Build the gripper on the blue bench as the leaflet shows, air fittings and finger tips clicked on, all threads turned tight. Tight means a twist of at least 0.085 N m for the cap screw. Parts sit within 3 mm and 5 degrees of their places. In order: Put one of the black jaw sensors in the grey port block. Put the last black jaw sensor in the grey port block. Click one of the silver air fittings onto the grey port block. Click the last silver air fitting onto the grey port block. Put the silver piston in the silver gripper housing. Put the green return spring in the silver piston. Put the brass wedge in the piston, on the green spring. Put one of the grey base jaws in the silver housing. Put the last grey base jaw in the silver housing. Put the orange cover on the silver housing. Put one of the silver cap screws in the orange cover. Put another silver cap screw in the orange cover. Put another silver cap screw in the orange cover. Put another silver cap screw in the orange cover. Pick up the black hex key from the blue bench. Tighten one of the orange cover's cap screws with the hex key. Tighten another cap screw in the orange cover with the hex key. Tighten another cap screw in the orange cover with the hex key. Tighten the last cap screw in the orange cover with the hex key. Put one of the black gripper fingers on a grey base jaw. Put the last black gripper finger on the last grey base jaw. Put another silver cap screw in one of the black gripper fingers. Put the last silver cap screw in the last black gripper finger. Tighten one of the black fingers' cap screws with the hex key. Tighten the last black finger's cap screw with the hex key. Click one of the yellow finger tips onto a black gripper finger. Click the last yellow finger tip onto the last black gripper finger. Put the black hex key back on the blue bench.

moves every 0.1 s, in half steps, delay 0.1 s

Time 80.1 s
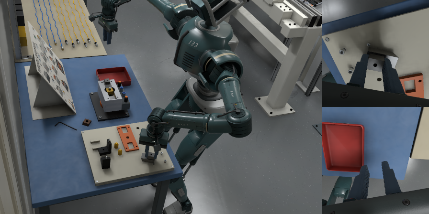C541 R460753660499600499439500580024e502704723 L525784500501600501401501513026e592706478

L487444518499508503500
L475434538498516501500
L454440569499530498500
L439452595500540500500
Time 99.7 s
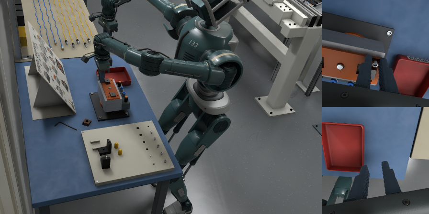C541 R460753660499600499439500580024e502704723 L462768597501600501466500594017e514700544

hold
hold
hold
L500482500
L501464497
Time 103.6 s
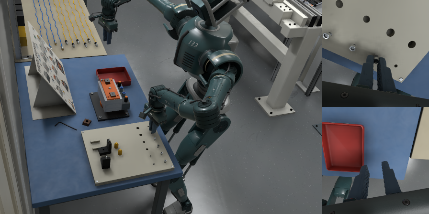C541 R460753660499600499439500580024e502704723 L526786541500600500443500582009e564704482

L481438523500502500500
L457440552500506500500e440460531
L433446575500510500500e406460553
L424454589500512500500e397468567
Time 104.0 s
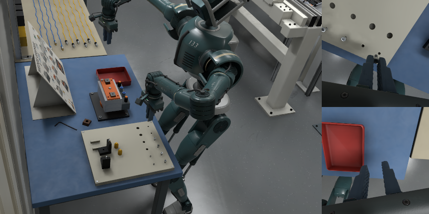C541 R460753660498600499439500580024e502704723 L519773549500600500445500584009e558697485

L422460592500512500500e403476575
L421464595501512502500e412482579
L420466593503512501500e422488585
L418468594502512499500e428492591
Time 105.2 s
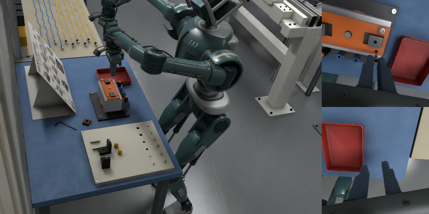C541 R460753660498600499439500580024e502704723 L474761602501600501466500594009e516694539

hold
hold
hold
L502504499
L502508499499500498500
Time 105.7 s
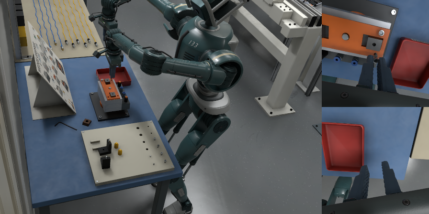C541 R460753660499600499439500580024e502704723 L474763602500600500466500594009e515696540

L502508499
L502508499
L500508500
L500508500
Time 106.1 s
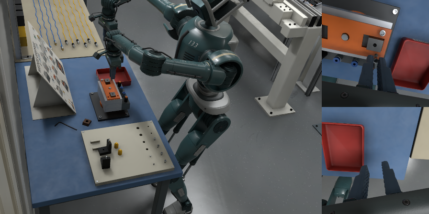C541 R460753660499600499439500580024e502704723 L474764601501600500466501594009e515697540

hold
L500502500
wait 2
L500504500
L500510500
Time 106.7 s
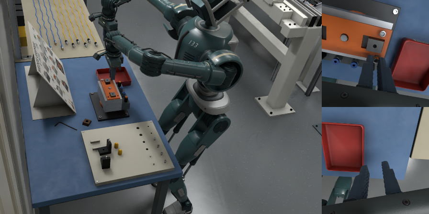C541 R460753660499600499439500580024e502704723 L474765601501600500466500594009e515697540

L500512500
L500510500
hold
hold
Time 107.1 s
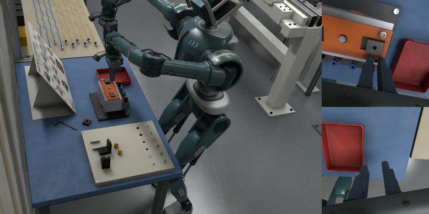C541 R460753660498600499439500580024e502704723 L474767601501600500466500594009e515698540

hold
L500504500500500500510
L500504500500500500505
hold
hold
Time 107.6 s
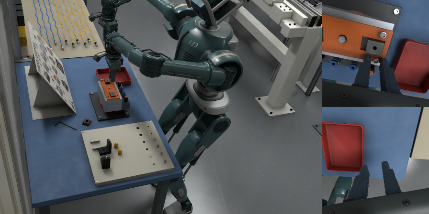C541 R460753660499600499439500580024e502704723 L474768601501600500466500594014e515699540

hold
hold
L500480500
L501462497
L511456483500498500500
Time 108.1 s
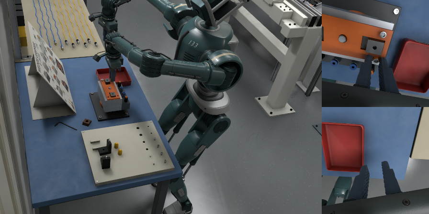C541 R460753660499600499439500580024e502704723 L474766601501600500466500594014e515698540

L528462463500496500507e518466457
L550480431500492500500e530470424
L569504406500490500500e543484397
L578520394500488500500e555494388
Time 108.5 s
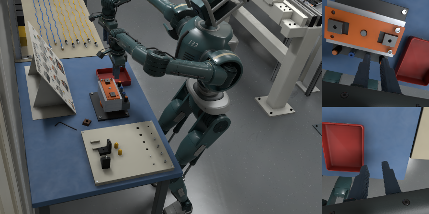C541 R460753660499600499439500580024e502704723 L480759593501600500463500593021e519692530

L580526393500488500500e566498392
L580528393499490498500e575504396
L580532393499490498500e583510403
L580534393499488498500e591518410
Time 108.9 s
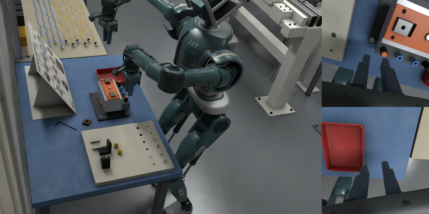C541 R460753660499600499439500580024e502704723 L498763570500600500456500590021e533691506

L580536393499488498500e603522416
L580538393500488500500e616524424
L577542397500490500500
L571548407499490498500
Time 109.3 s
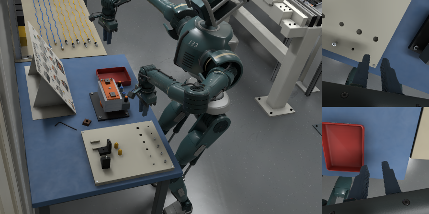C541 R460753660499600499439500580024e502704723 L515771546500600500448499585021e557695487

L559554422499492498500
L536550452
L513540482499498498500
L502522495
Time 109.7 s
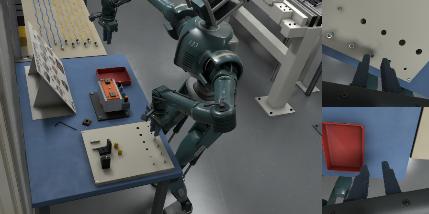C541 R460753660498600499439500580024e502704723 L528782530500600501443499582021e578704479

hold
L500500500
hold
L500502500
L502508499
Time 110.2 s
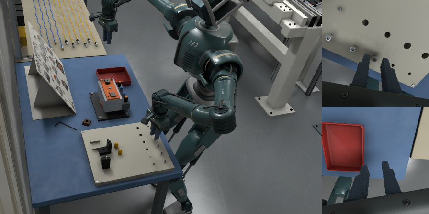C541 R460753660499600499439500580024e502704723 L528785530500600501443500582021e577705479

L504514498
L501516497
L499514498
L500510500
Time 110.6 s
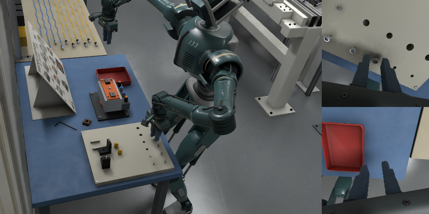C541 R460753660499600499439500580024e502704723 L528787529500600501443500582021e577706479

L500506500500500500479
hold
hold
L501500502
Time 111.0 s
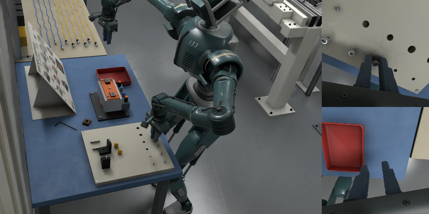C541 R460753660499600499439500580024e502704723 L528789529500600501443500582010e577706479

hold
L500500500
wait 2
L500482500
L498462501e505482502
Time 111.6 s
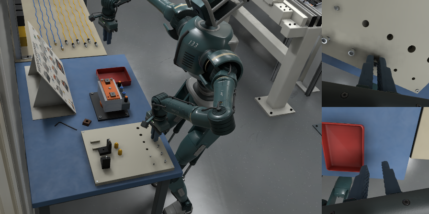C541 R460753660499600499439500580024e502704723 L528789529500600501443500582009e577706479

L487444509500502500500e496470502
L472434519500504500500
L442434541500508500500
L416442559500512500500
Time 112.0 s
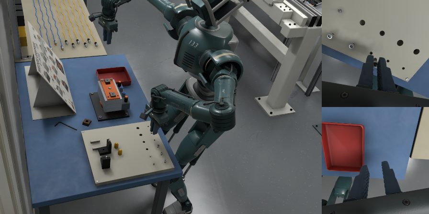C541 R460753660498600499439500580024e502704723 L525777531500600501444500583009e575701479

L399450570500514500500
L396456574500514500500e391466559
L398460573500514500500e398472568
L396462574501514502500e406480575
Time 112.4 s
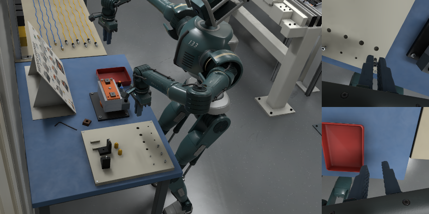C541 R460753660499600499440500580024e502704723 L505766546501600500452500588009e552693490

L395468572501514502500
L399474570501512502500
L414490560501510502500
L430506547501510502500
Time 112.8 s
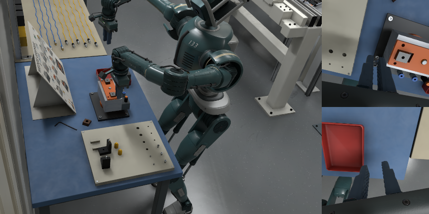C541 R460753660498600499439500580024e502704723 L482758562501600500462500592009e532691507

L459522526
L483530506
L496522497
Le499494503
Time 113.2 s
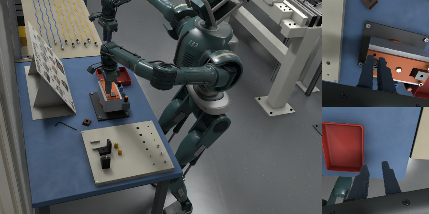C541 R460753660498600499439500580024e502704723 L472762569501600501466500594009e525695516

hold
hold
L499504498496500502500
L499506498496500505500
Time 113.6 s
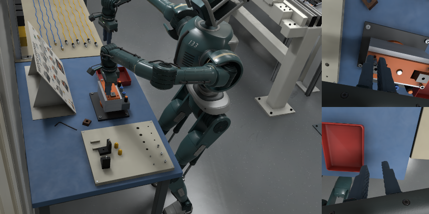C541 R460753660498600499439500580024e502704723 L472763569500600501466499594009e525694516

L500506500
L500506500
L500508500
L500508500
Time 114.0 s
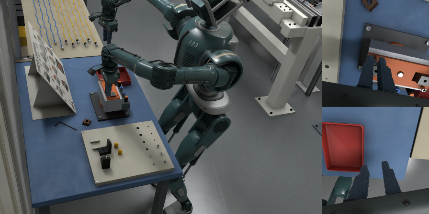C541 R460753660499600499439500580024e502704723 L472764569498600499466501594009e524694517

L500506500
hold
hold
hold
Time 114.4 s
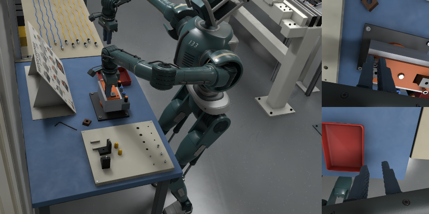C541 R460753660499600499439500580024e502704723 L472765569498600499466501594009e524695517

L500504500
L500510500
L500512500
L500510500
hold
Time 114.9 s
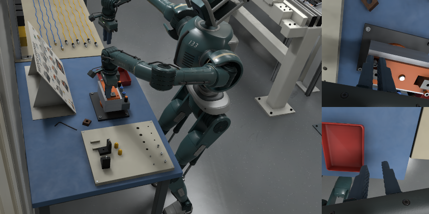C541 R460753660499600499439500580024e502704723 L472767569498600499466501594009e524695517

L500504500
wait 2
L500504500500500500510
L500504500500500500505
hold
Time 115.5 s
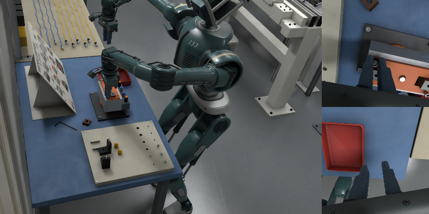C541 R460753660498600499439500580024e502704723 L472767569498600499466501594010e524696517

hold
hold
hold
L500478500
L505460497
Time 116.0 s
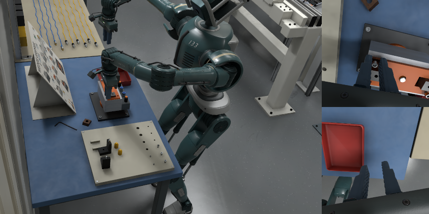C541 R460753660499600499439500580024e502704723 L472768569499600499466501594014e524696517

L525458483500498500500
L547470465502494499507
L573492440502492499500
L595514422500488500500e578492415
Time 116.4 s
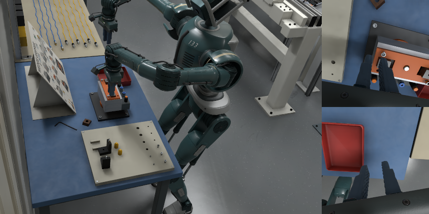C541 R460753660499600499439500580024e502704723 L477760565498600499464500593014e529692511

L604526417502486499500e592500412
L605530416501488497500e599512417
L605534416501488497500e605520428
L604538417501486497500e615526434
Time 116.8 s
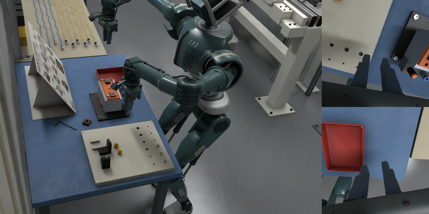C541 R460753660499600499439500580024e502704723 L499764547498600500455500590021e548692492

L604542417501486497500e625536442
L602546418499488498500e632542455
L591552428499490498500e620542474
L577558440501490497500
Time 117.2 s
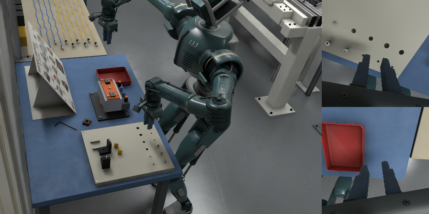C541 R460753660499600499439500580024e502704723 L522773529499600500447499585021e576700479

L544550464
L520540485499498498500
L503524496
hold
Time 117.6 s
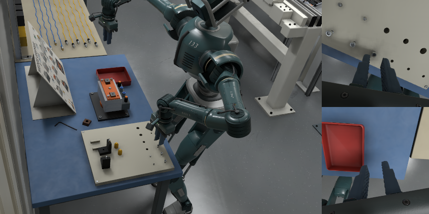C541 R460753660498600499440500580024e502704723 L533784521500600501443499582021e591706478

L500500500
hold
L500500500
L501508497
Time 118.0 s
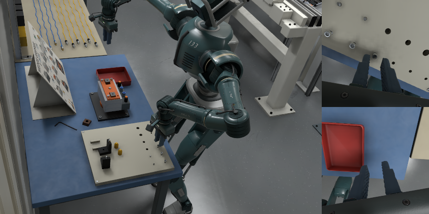C541 R460753660499600499439500580024e502704723 L533785521500600501443499582021e590707478

L503514496
L504516498
L502512499
L500510500
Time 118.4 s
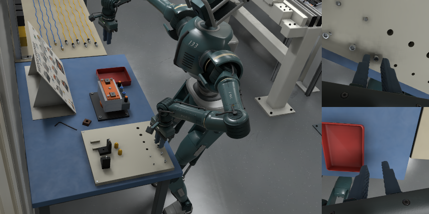C541 R460753660499600499439500580024e502704723 L533788520500600501443499582021e590707478

L500508500499500498479
hold
hold
hold
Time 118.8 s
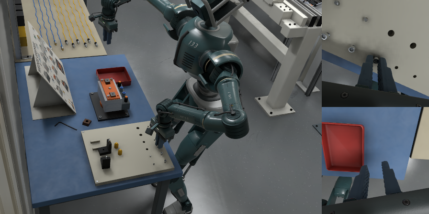C541 R460753660499600499439500580024e502704723 L533789520501600500443500582009e589708478

hold
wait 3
L500482500
L496462502
L484442517500502500500
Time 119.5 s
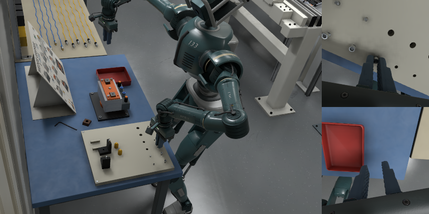C541 R460753660499600499439500580024e502704723 L533787520501600500443500582009e590707478

L466432538500506500500
L443436561500510500500
L424444580500512500500
L414450591500512500500
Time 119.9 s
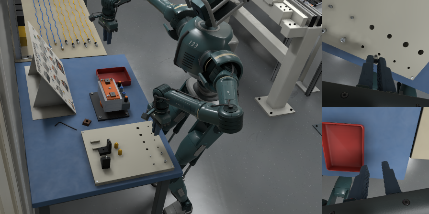C541 R460753660498600499440500580024e502704723 L526774528500600500446500584009e580702479

L413456594500512500500e372460553
L413460594503514501500e383462565
L412464595503514501500
L410468596501514502500
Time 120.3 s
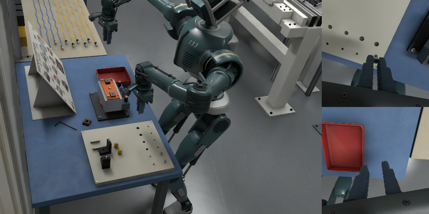C541 R460753660498600499439500580024e502704723 L507764548501600500455501589009e551692490

L413472594501512502500
L425488581501512502500
L440506562501510502500e447504563
L466522534
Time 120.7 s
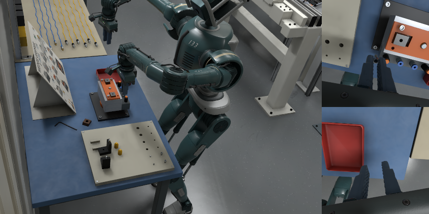C541 R460753660498600499439500580024e502704723 L489758569501600500464500593009e531690508

L486530512
L496522500
hold
hold
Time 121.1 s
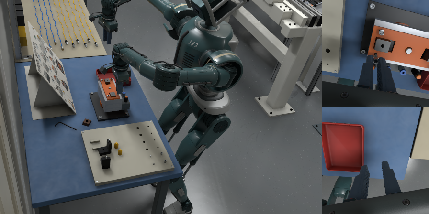C541 R460753660499600499439500580024e502704723 L484763573500600500466500594009e527693513

hold
L502502499499500498500
L502506499
L502508499
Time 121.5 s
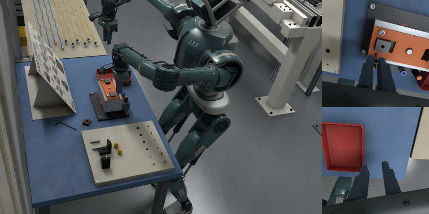C541 R460753660498600499439500580024e502704723 L484763573501600500466500594009e527693513

L500508500
L500508500
L500508500
hold
